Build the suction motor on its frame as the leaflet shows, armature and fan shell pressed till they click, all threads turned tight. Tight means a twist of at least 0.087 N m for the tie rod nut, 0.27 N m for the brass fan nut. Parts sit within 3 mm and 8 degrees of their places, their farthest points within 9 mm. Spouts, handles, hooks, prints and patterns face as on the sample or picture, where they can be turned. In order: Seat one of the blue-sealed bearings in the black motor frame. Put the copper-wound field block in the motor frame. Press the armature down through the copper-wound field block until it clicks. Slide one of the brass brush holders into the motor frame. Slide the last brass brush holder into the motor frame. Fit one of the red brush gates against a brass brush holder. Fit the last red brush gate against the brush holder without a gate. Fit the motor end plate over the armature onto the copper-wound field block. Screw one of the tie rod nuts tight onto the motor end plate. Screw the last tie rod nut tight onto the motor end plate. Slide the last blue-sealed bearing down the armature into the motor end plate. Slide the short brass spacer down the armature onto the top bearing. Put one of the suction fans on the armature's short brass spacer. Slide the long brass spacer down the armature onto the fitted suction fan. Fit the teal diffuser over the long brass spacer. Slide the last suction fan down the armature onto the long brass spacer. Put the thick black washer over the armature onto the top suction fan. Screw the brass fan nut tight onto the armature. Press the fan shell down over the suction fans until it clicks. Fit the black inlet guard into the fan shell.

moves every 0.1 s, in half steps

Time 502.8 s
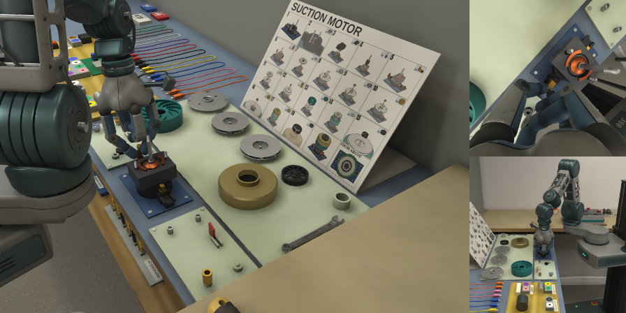C535 R451622428512597481416500446002t500488657i485500628m500509658r523500597e435509389

R501508496
R499508494
R499508496
R498508500
R500506502
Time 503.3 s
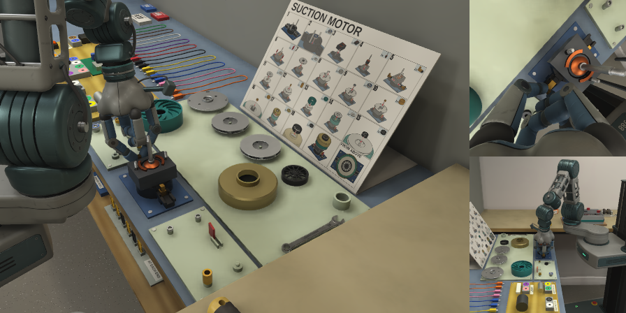C535 R450625427512597480415500447002t500488657i485500628m500509658r523500597e435510391

R500504502
hold
hold
hold
Rt500489500m500509501
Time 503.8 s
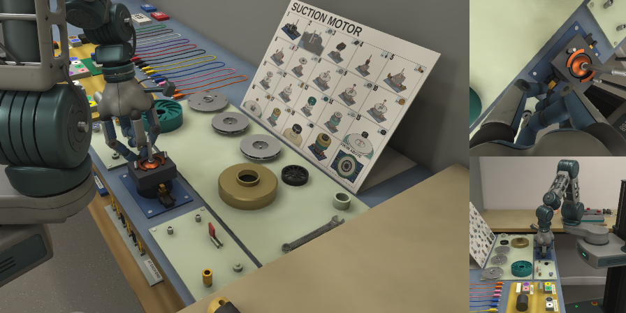C535 R450625428512597480415500447003t500488657i485500628m500510658r523500597e435510391

Rt500488498m500509500
Rt500488497
Rt500495500m500507500
Rt500502502m500502500
Rt500505503
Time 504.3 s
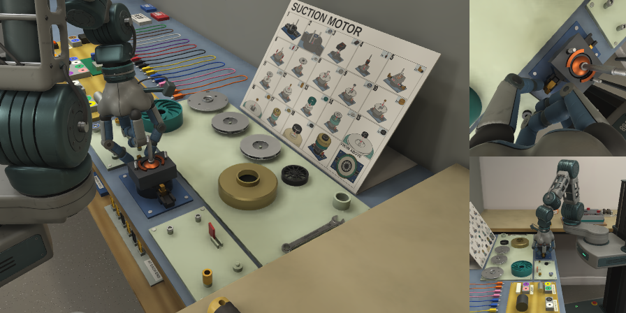C535 R450625428512597480415500447023t500477656i485500628m500519658r523500597e435510391

Rt500505501m500499500
hold
hold
R497500507t500501500
R493500513502498500500
R493500517
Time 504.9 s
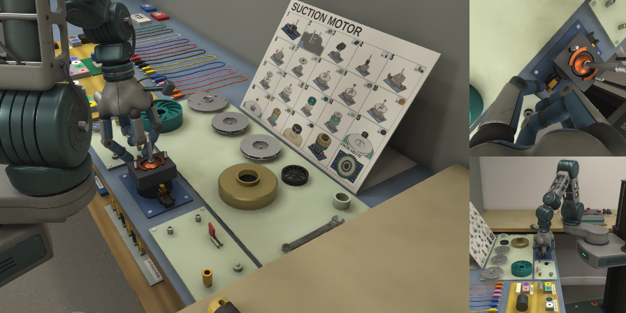C535 R450625429512597480416500447017t500482657i485500628m500518658r523500597e435510392

R493500515
R496500509
hold
R500500500
hold
Rt500508500m500491500
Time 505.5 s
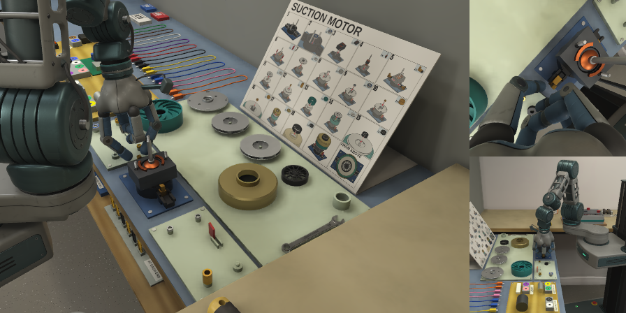C535 R449625431512597481416500446017t500482657i485500628m500518658r523500597e435510393

hold
Rt500507500
hold
hold
hold
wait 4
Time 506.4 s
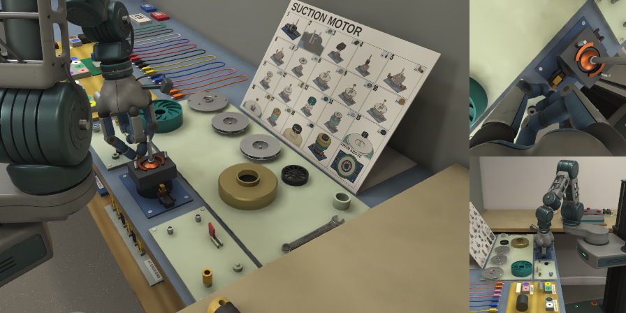C535 R449625431512597481416500446000t500490658i485500628m500509658r523500597e435510393

R506500491
R512500482
R515500476
R515502476
R512502482
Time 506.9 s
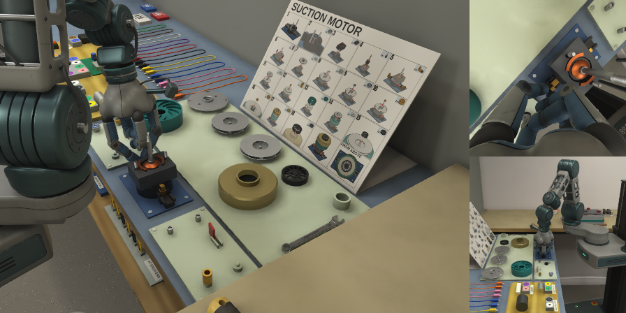C535 R452625426512597481416500446000t500490658i485500628m500509658r523500597e436510390

R509500485
R509500487
R506500489
R503500493
hold
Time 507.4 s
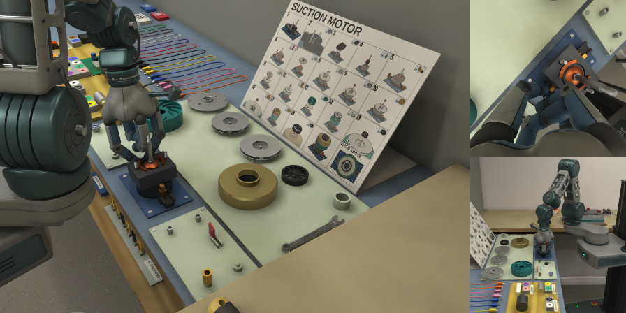C535 R453625424512597481416500446000t500490658i485500628m500509658r523500597e436509388

hold
Rt500489500m500509500
Rt500488498
Rt500488498m500509500
Rt500490500m500508500
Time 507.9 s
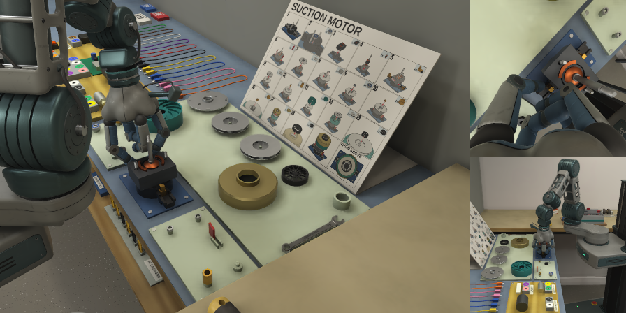C535 R453625424512597481416500446019t500479656i485500628m500517658r523500597e436509388

Rt500495501m500507500
Rt500499502
Rt500501501
hold
hold
R497484506
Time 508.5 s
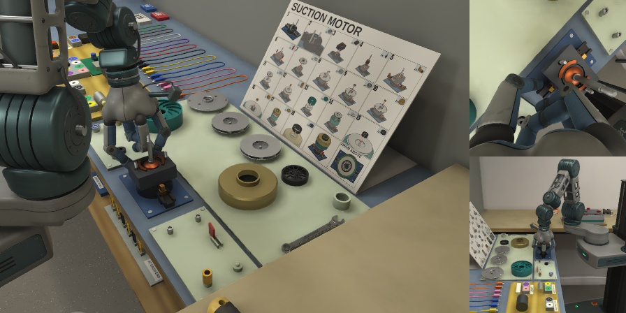C535 R453625424512597481416500446030t500475658i485500628m500524658r523500597e436509388

R494468511
R491460515
R491462515500502500500
R493472515502508500500
R495484517502516500500
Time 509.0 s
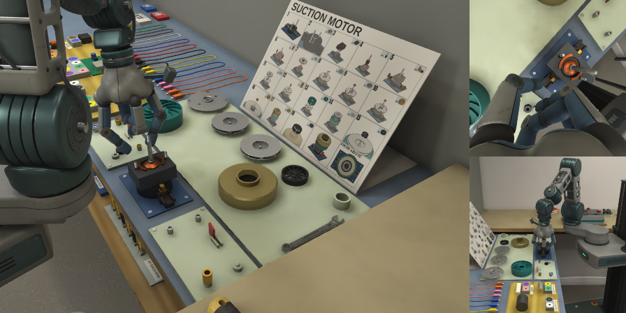C535 R451617427512598482415501448030t500475658i485500628m500524658r523500597e435508384

R490494531504536499500
R485500548508558500500e507512528
R480502561510570500500
R482502562508576502500
R481500568508576502500
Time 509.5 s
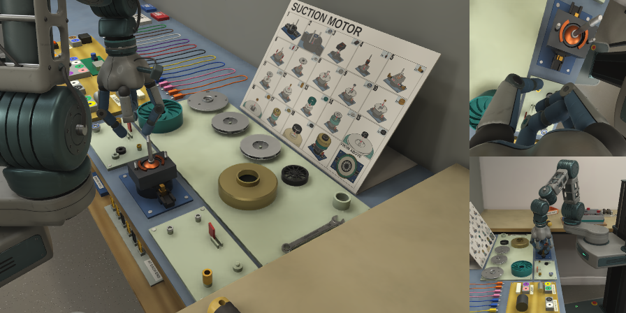C535 R447616440503599484400503496030t500475658i485500628m500524658r523500597e437510392

R481502566506578501500
R480502563504578503500
R479502565501578504500
R479500565501578504500
R482500560499574504500
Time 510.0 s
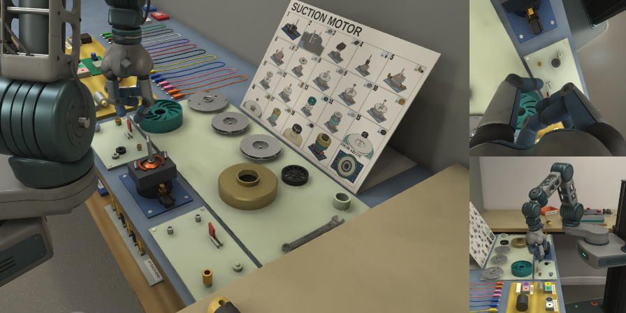C535 R441616457491599488422500562030t500475658i485500628m500524658r523500597e439514405

R485502548499558504500
R489502535499542504500
R495500517500524502500
hold
hold
